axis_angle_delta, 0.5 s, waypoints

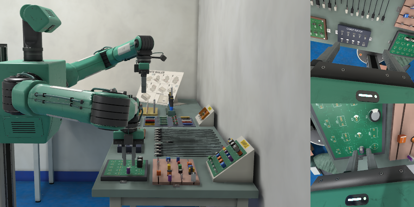R 428 -127 63, 0 0 -100, 100 0 0, 21. L 482 281 292, 0 0 -100, 0 -100 0, 110. Camera 487 -1586 503, 3 99 -15, 100 -2 1

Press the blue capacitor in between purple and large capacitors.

right position: 13.7 11.9 1.6; rotation: 0.00 0.27 0.96 0.5
left position: 0.0 0.1 0.0; rotation: 0.27 -0.96 -0.03 0.1
